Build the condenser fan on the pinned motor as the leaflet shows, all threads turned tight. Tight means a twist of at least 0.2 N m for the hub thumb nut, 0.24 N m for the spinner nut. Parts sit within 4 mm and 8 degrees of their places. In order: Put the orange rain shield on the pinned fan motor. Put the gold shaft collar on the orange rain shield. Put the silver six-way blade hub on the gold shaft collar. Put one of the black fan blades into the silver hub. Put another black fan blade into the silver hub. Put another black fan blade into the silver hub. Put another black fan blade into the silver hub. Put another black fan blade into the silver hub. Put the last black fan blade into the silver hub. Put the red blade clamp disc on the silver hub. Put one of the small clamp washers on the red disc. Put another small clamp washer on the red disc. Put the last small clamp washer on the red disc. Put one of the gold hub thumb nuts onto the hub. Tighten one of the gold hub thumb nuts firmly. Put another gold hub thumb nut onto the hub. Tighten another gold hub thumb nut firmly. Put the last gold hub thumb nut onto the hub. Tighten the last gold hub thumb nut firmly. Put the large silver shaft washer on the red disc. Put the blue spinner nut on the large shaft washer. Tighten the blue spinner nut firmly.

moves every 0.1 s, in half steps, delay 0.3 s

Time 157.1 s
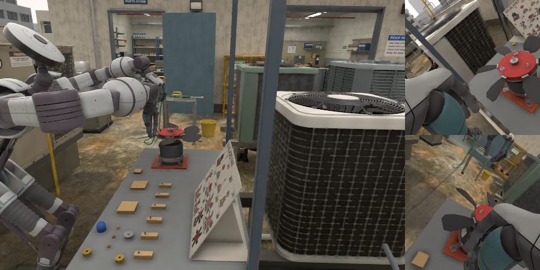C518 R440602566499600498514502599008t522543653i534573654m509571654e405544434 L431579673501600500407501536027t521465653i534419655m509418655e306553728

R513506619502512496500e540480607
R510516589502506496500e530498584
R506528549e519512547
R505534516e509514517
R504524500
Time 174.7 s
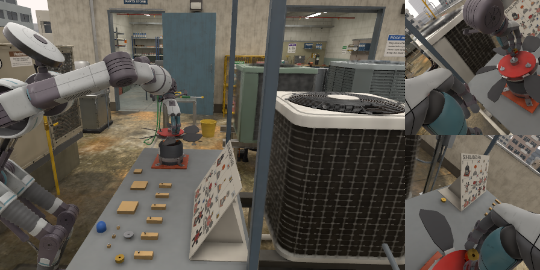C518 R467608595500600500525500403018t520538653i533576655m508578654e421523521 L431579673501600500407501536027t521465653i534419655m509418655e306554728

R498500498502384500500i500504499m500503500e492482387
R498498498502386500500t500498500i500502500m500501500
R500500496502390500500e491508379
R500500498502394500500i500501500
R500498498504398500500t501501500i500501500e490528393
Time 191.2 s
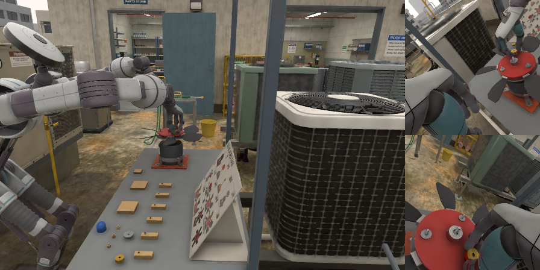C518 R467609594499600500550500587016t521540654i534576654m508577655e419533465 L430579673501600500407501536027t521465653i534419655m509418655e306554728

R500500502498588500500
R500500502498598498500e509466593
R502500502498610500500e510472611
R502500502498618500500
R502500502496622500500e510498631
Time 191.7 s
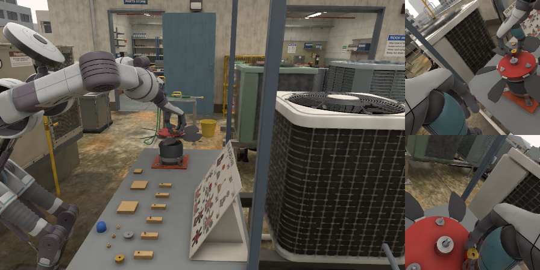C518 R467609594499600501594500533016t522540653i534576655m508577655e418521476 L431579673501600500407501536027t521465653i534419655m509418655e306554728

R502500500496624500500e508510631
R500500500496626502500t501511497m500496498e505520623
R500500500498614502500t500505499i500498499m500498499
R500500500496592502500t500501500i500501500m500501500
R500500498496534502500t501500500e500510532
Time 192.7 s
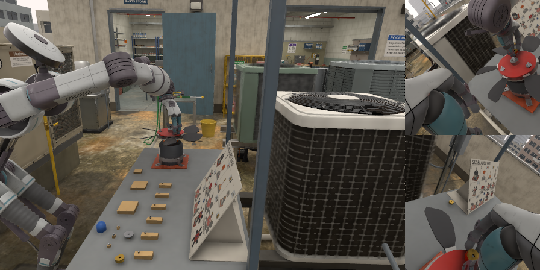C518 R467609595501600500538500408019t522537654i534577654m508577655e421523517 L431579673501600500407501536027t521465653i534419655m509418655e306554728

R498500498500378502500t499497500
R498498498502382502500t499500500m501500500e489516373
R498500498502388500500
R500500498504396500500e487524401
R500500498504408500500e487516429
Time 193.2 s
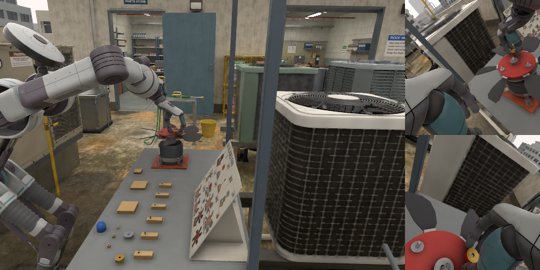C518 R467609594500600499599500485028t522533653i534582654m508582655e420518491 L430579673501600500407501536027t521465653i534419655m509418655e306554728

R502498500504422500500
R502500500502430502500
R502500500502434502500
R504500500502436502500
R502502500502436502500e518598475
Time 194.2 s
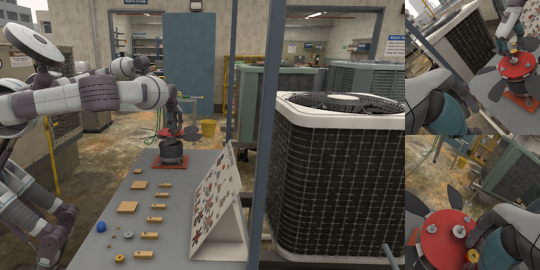C518 R467608594501600500529500596028t521534653i534582654m509582655e421542464 L430579673501600500407501536027t521465653i534419655m509418655e306554728

R500502502500398502500e522582610
R500502502498390502500t500501500i500499500m500498500
R500504502498382502500t500505500i500496500m500495500
R500498502498378500500m500495500e514472639
R498500504496388500500t500504500i500496500m500495500e507438621
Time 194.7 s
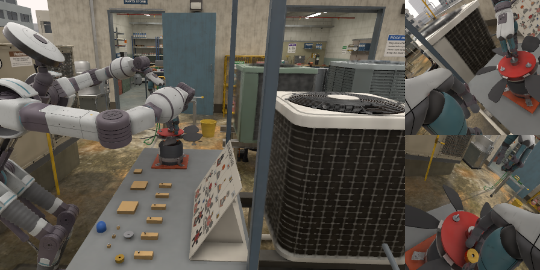C518 R467608594501600501456500590028t521534653i534582654m509582655e426573479 L431579673501600500407501536027t521465653i534419655m509418655e306554728

R498496504496408500500t500499500i500496500m499500500e503412594
R498496500496444500500i500496500m500501500
R498496500498476502500i500495500e500470530
R500500500i500495500
Ri500495500
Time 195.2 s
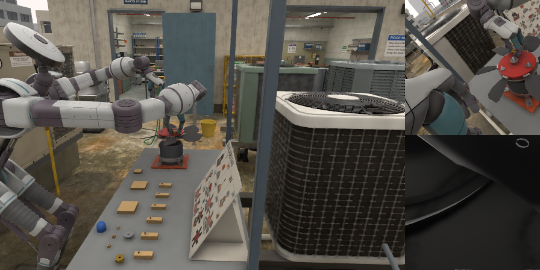C518 R467609594500600501401500516020t522536654i534577654m509577655e429565508 L431579673501600500407501536027t521465653i534419655m509418655e306554728

R500500500498504500500t500506499i499499499m500497499
R500500500500528498500t500510498i498497498m500495498e500480466
R500502500500560498500t501514497i498496498m499494498
R498500500500592500500
R498500500502612502500i499494498m500494498e492516369
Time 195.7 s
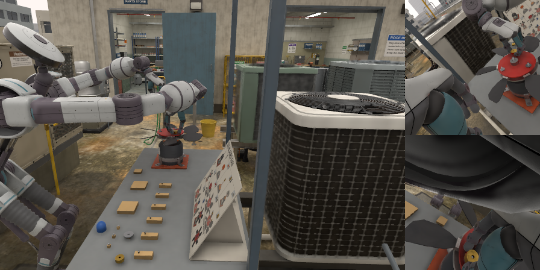C518 R467608594500600500400500506020t522535653i534573655m509578655e429561511 L431579673501600500407501536027t521465653i534419655m509418655e306554728

R500500500504618500500m500495498
R500498500504616500500e478488364
R500498500504606500500i499494498
R500500500504596498500e473458404
R500500500504588498500
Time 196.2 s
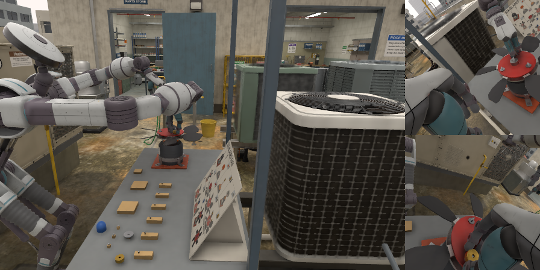C518 R467609595500600498426501567017t521537653i533574654m509576654e428560487 L431579673501600500407501536027t521465653i534419655m509418655e306554728

R500498500504580498500e478438446 Le500498500
R500500500504574498500
R500498500504570498500e481426481
R500498500502566498500
R502498500502566498500e487420515
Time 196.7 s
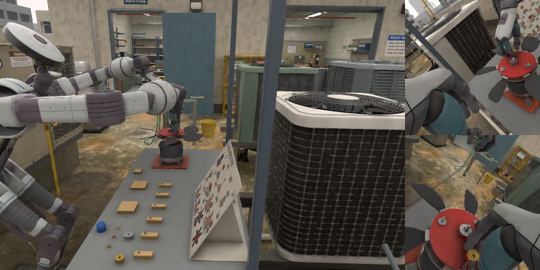C518 R467609595500600499510501600017t521538653i534574654m509576654e422549467 L430579673501600500407501536027t521465653i534419655m509418655e306554728

R502500500500566498500e488424523
R500498500500566500500
R500500500500570500500e497456536
R500500500500578500500
R500500500500588498500e505464565
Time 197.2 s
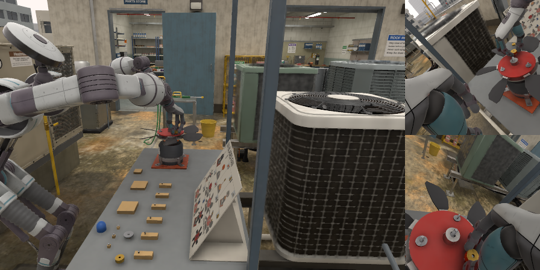C518 R467609595500600500564500577017t521538653i534574654m509576654e419530467 L431579673501600500407501536027t521465653i534419655m509418655e306553728

R500500500498598500500
R502500498498610500500e510470609
R502500498498618500500
R500500498498622500500t503511497e509492629
R500500498498624500500
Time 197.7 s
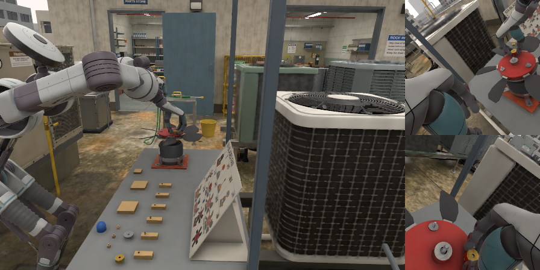C518 R467609594500600501599500516017t521538653i534574654m509576654e420522480 L430579673501600500407501536027t521465653i534419655m509418655e306554728

R498500498496626502500t502510498i499495499m500496499e505520621
R498500498496614502500t501505499i500498500m500499500
R498500498496592502500t500501500i500501500m500501500e500522576
R498500498498534502500t500500499e495496536
R500500500498468502500t500500499i500502500m500501500
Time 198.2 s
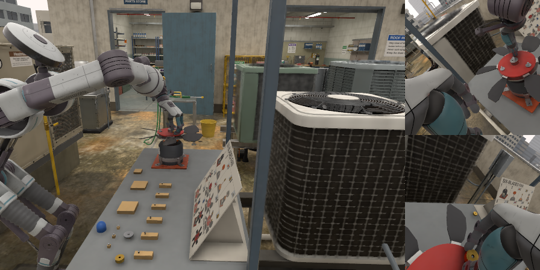C518 R468609594501600502570501429017t522537653i534573654m509575654e422522509 L430579673501600500407501536027t521465653i534419655m509418655e306554728

R498500500500416502500i500502500m500502500e494468445
R498500500500388500500t500499500i500503500m500503500
R498500500500376500500t500497500i500504500m500504500e492472391
R496500500500374500500t500496500e491484379
R496500500502378502500t500499500i500504500m500502500e489498371
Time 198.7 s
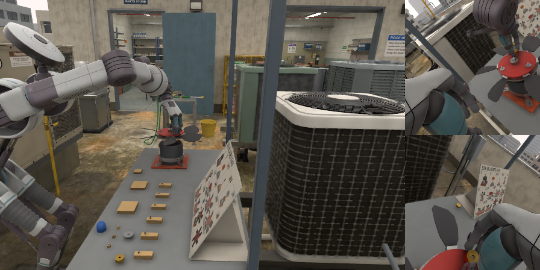C518 R468609594500600500553500415021t522534653i534575654m509577654e421521514 L431579673501600500407501536027t521465653i534419655m509418655e306554728

R496500500502382502500t500501500i500503500
R498500500502390500500t500502500i500503500m500501500e491530381
R500500500504398500500e491534403
R502498500504410502500t500501500
R502500500504420502500m500501500e495534437
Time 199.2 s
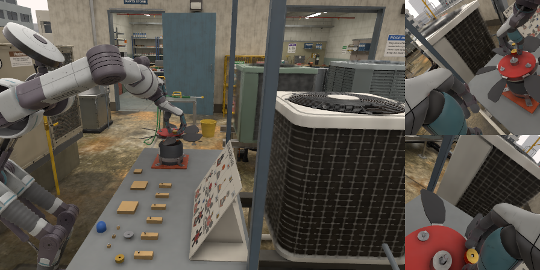C518 R467609594500600498600500505028t521532653i534581654m509581654e419518486 L430579673501600500407501536027t521465653i534419655m509418655e306554728

R500500500504428502500
R502498500504432500500
R502500500502434502500
R502500502502436502500e518598479
R502500502502434502500e523632486 Le504502500
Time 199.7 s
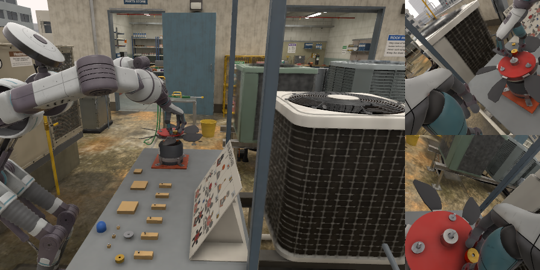C518 R467609594501600499573501569028t522533653i534582654m509582654e418526469 L431579673501600500407501536027t521465653i534419655m509418655e306554728

R502502500502430502500e522648500
R504500500502424502500e522646528
R502502500500416502500e522646558
R500502500500408502500e522618584
R500500502500398502500e520580608
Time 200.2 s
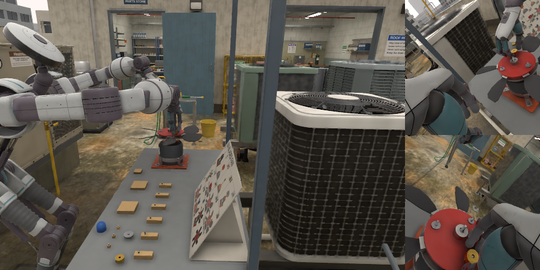C518 R467608594501600499517500599028t522533653i534582654m509582654e422551465 L431579673501600500407501536027t521465653i534419655m509418655e306554728

R500502502500390502500t500501500i500499500m500499500
R500502504498382502500t500505500i500496500m500496500
R500500504496380502500i500495500e515470646
R498498506496390502500t500504500i500495500m500496500e509436625
R498498504496408500500t500504500i500495500m500499500e503414592
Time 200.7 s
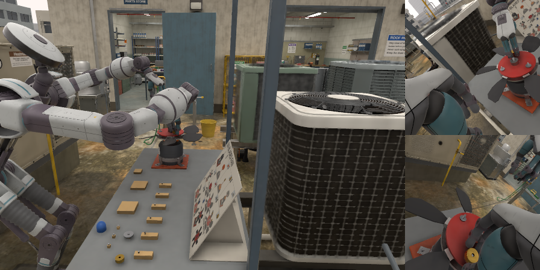C518 R467609594501600501447500585028t522533653i534582654m509582654e427576485 L431579673501600500407501536027t521465653i534419655m509418655e306554728

R500496500498444500500t499499500i500495500m500501500e500432554
R500498500498476502500t499503499i499498499m500499500
R500498500t500509497i499497498m500497499
Rt501514496i499496498m500495498
hold
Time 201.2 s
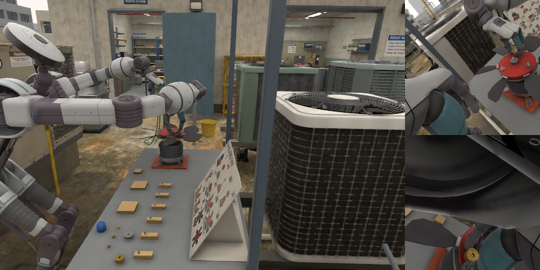C518 R467609594500600501401500510020t522537654i534577655m509578654e429562510 L431579673501600500407501536027t521465653i534419655m509418655e306554728

R498498500500504498500t501511497
R498498500500528498500i499495499m500496499e500480466
R498500498500560500500
R498498498502592500500
R498502498502612500500e492516365
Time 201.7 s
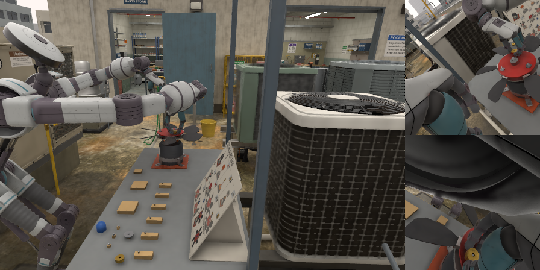C518 R468609594499600500400500506018t522538653i534576654m509577654e429562511 L431579673501600500407501536027t521465653i534419655m509418655e306554728

R498498498504618500500
R498498498504616500500e478488364
R498498500504608500500
R498498500504596498500e473456404
R498498500504586498500
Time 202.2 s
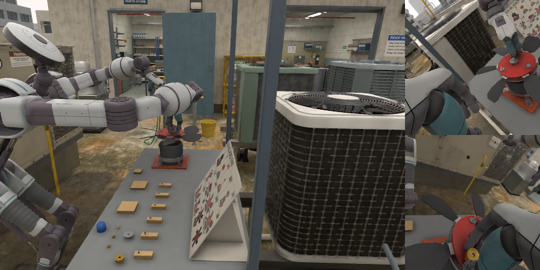C518 R467609594500600498433502574018t521539653i534576655m509577654e428561487 L431579673501600500407501536027t521465653i534419655m509418655e306554728

R498498502504578498500
R498498502504574498500t503510498m499494498e483436465
R500498502502570498500
R498498502502568498500e486428497
R500498502502566500500e487422511
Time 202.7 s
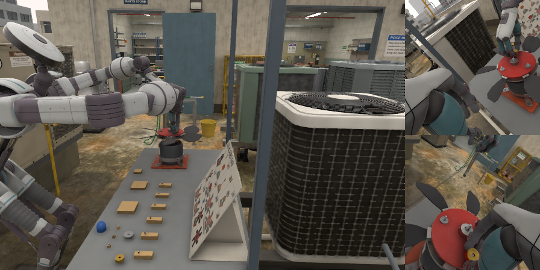C518 R467609594500600499509501600017t521539653i534576654m509578654e422551466 L431579673501600500407501536027t521465653i534419655m509418655e306554728

R498498502500566500500
R500498502500568498500e496442534
R500500502500572498500
R500500502498580498500e506464557
R500500504498588500500e509464573
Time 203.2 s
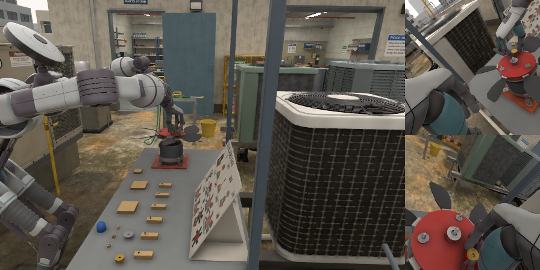C518 R466609594499600500564501577017t522539653i534576655m508577654e419533466 L431579673501600500407501536027t521465653i534419655m509418655e306554728

R500498504498600500500
R502500504498612500500e512470615
R502500504496620498500
R502498504496622500500e510494635
R502500502496624500500
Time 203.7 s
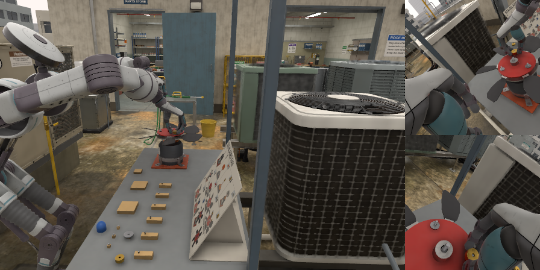C518 R466609594499600501599501514017t522539653i534576655m508577654e420524480 L431579673501600500407501536027t521465653i534419655m509418655e306554728

R502500502496624500500t501508498i499496499m500496499e507526621
R500500500496612502500t500503499i500499499m500499499
R500498500496588502500t501500500i500501500m500501500e494506582
R500500500498526502500t501500500e487474539
R498496502498462500500t501499500i500501500m500501500
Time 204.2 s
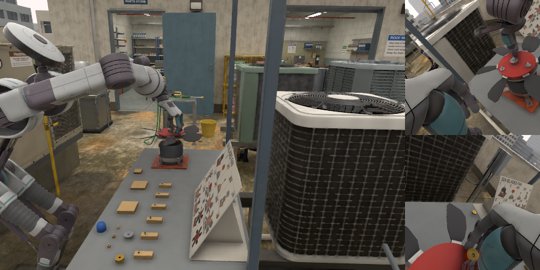C518 R467609595501600502560501420017t522538653i534576655m508577654e423525510 L431579673501600500407501536027t521465653i534419655m509418655e306554728

R496498498498412500500t500499500i500502500m500501500
R496500496500388500500t500497500i500503500m500502500
R498500498500376500500t500497500i500504500m500503500
R498500498500374500500m500502500e496498369
R498500498502378500500t499499500e492508369
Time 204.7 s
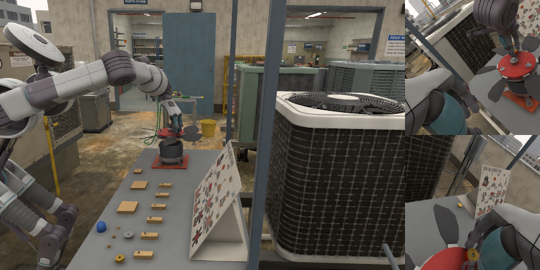C518 R467609595500600500555499416021t523537653i534578655m508579654e421521514 L430579673501600500407501536027t521465653i534419655m509418655e306554728

R498500498502384500500
R500500498502392500500e488528385
R502500498502400502500m501501500
R502498498504410502500e490530423
R502500498504422500500
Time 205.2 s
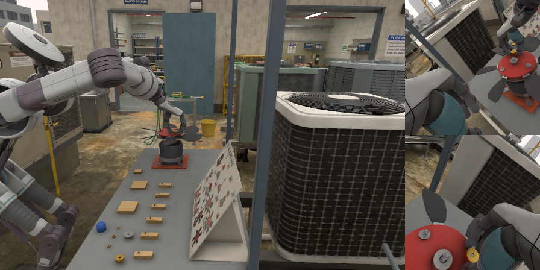C518 R467609594500600499600500497027t522534653i534582655m508582654e420521484 L431579673501600500407501536027t521465653i534419655m509418655e306554728

R502498500504428500500
R502500500502432502500
R504498500502436502500
R504502500502436502500e513584481
R502502500502434502500e519618491 Le498500500
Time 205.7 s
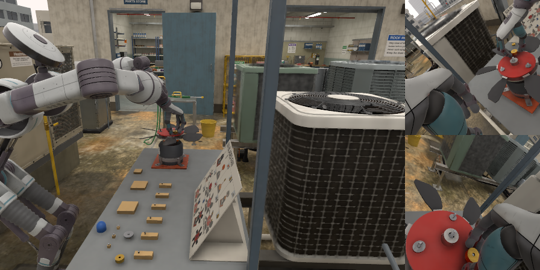C518 R467609594501600499572500570028t522534653i534582655m509582654e418528467 L431579673501600500407501536027t521465653i534419655m509418655e306554728

R502502500502430502500e522638506
R502502500500424502500e522646530
R502500500500416502500e523646564
R500504500500408502500e523626592
R502502502500398502500
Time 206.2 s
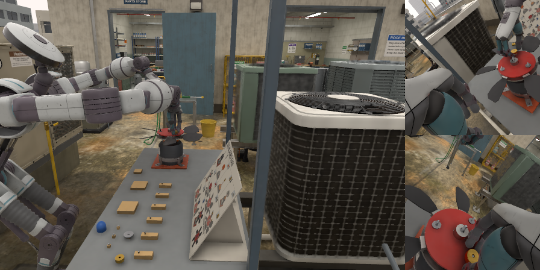C518 R467609594501600500516500599028t522534653i534582655m509583654e422551465 L430579673501600500407501536027t521465653i534419655m509418655e306554728

R500504502498390502500t500502500i500498500m500498500
R500500502496382502500t500505500i500495500m500495500
R498500502496380502500t500505500e514468641
R498500504496390500500t500505500i500495500m500495500e509438623
R498498504496410500500t499500500i500495500m500501500e501416590
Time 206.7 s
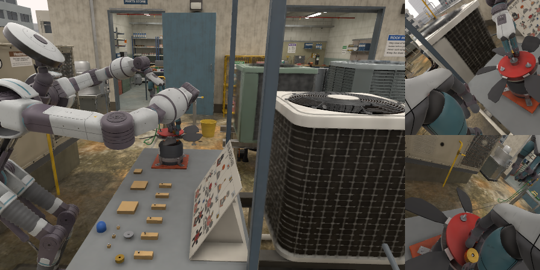C518 R467609594501600501437500578027t522534653i534582655m509582654e427575486 L431579673501600500407501536027t521465653i534419655m509418655e306554728

R498496500496446500500i500495500
Rt499505498i499499499m500498499
R500500500t500511498i499498499m499495499
Rt501513497m499494499
R500500500500504500500t500510498m500496499e500490496
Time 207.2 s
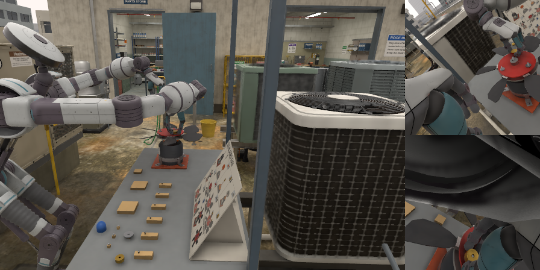C518 R467609595500600501400500507021t522536654i534575655m509579655e429562511 L430579673501600500407501536027t521465653i534419655m509418655e306554728

R498500502500530500500t500510497i499496498e502476470
R498500500500560500500e503478436
R498500500500586500500i499497499
R498500498502602500500t501511497m499496498
R498498500504610500500t501512497i499496499m499495498
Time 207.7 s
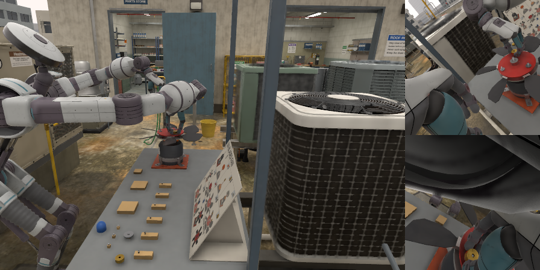C518 R467609595500600500401500513017t522538654i534575655m509577655e429560509 L431579673501600500407501536027t521465653i534419655m509418655e306554728

R498498500504610500500t502513497e481500372
R500500502504606500500
R500498502504600498500m500494498e473462400
R500498502504590498500
R498498502504582498500e478434446
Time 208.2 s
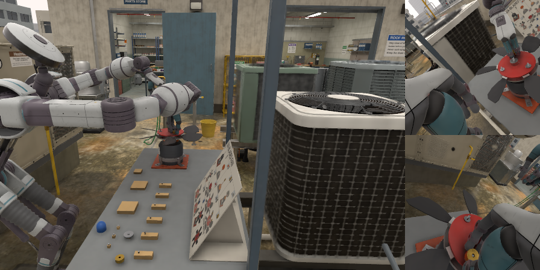C518 R467609594500600498445501584017t521538653i533575654m509577654e427560482 L431579673501600500407501536027t521465653i534419655m509418655e306554728

R500500502504576498500
R500498502502570498500
R500498502502566498500
R500500502500566498500
R498500502500566498500e499484508
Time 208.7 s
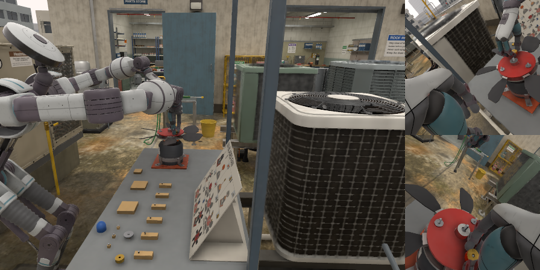C518 R467609595500600500520501598017t522538653i533575654m509577654e422546465 L431579673501600500407501536027t521465653i534419655m509418655e306554728

R500500502500568498500e510534507
R502500500500576500500e515538519
R502500500500586500500
R502498502498594498500
R502498502496600498500e518474586
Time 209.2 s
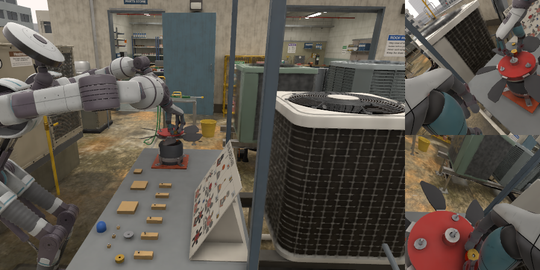C518 R467609595500600500571500570017t521539653i533575654m509577655e420540465 L430579673501600500407501536027t521465653i534419655m509418655e306554728

R502500500496606498500
R502500500496608498500t502508498i500497499m500495498e516480609
R502498498496598500500t501502500i500499500m500499500
R502498498496572500500t501499500i500501500m500501500
R502500500496516500500
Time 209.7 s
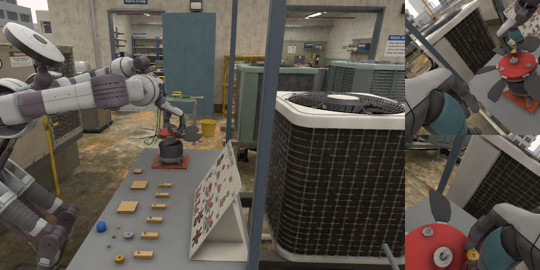C518 R467609595499600501600501505017t521539653i533575654m509577655e424539481 L430579673501600500407501536027t521465653i534419655m509418655e306554728

R502500500496460498500t502500500i499502500m500502500e495490466
R500498498498420500500t502500500
R498498496500402500500t501497500i500504500m500504500e485502403
R500500496500398500500t500496500i500504500m500504500
R500500498500402498500e481518402
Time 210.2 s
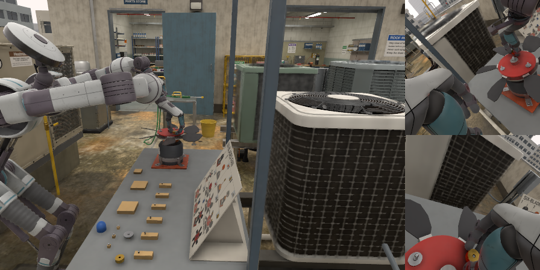C518 R467609595500600500592500461020t520536654i533576654m509578655e426538492 L431579673501600500407501536027t521465653i534419655m509418655e306554728

R500498500502406500500t500499500i500502500m500501500
R500498500502410500500
R502500498502416500500t500501500e488528449 Le500500500
R504500498502422500500t500503500m500498500
R504498498502428502500t500507500i501496501m500495500
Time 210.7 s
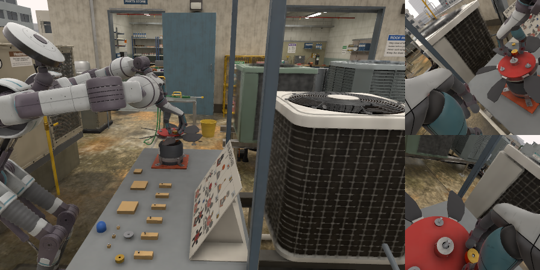C518 R467609594500600499590500543028t521533654i533581654m509583655e422541471 L431579673501600500407501536027t521465653i534419655m509418655e306554728

R502500500502430502500m500495500
R502500500502434502500t500501500i500495500m500494500
R504500500502438500500i500494499m500494499e507544509
R502500500502456500500i500493499m500500499
R500500500502478502500t500504499i500499499m500499499
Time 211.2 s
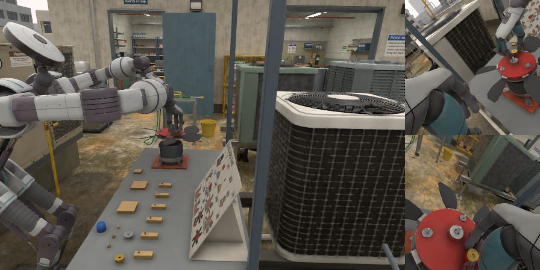C518 R467609594500600499544501590021t521537654i534579655m509578655e421548463 L430579673501600500407501536027t521465653i534419655m509418655e306554728

R498500500500494502500t500510498i499498499m500498499
Rt501512497i499498499m500496499
Ri499496499
R500500500500516500500t501515496i499493498m500493498
R500500500500538500500t502521494i498490497m499490497
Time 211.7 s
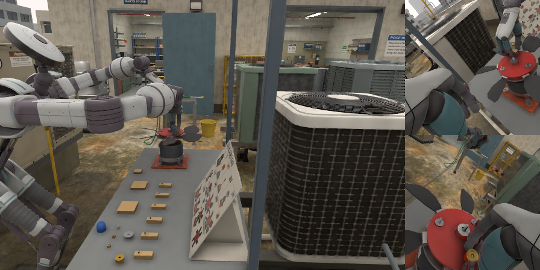C518 R467609594500600500513500599018t521537654i534575654m509576654e422555464 L431579673501600500407501536027t521465653i534419655m509418655e306554728

R498498500500556500500t502523493i498490497m499490496e491452487
R500500500500566500500t503520494i498491497m499491496
R500500502500570500500t505521493i498491497m500490496e498486500 Le500500500
R500500502500576500500t506519494m500491496e507538509
R502500500500582500500t507522493i498491497m500490496e514562523
